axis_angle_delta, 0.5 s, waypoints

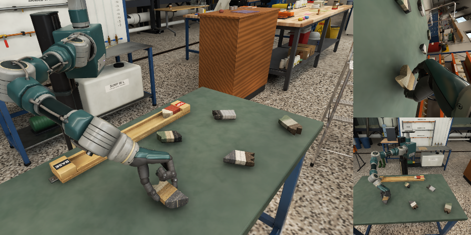R 421 -681 37, 36 -41 -84, 74 67 -1, 29, tips 15 16 124, 15 76 125, 6 44 69, -10 40 61, -21 40 56. Base. Camera 454 -1128 504, 1 87 -49, 100 -2 -3

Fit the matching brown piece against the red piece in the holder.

position: -0.6 4.7 5.7; rotation: -0.04 0.00 -1.00 10.7; gripper: 1.4; thumb: 0.0 1.5 -0.2; index: 0.1 -1.4 -0.2; middle: 0.0 0.0 -0.4; ring: 0.0 0.1 -0.4; little: 0.0 0.1 -0.3
base: 0.0 0.0 0.0
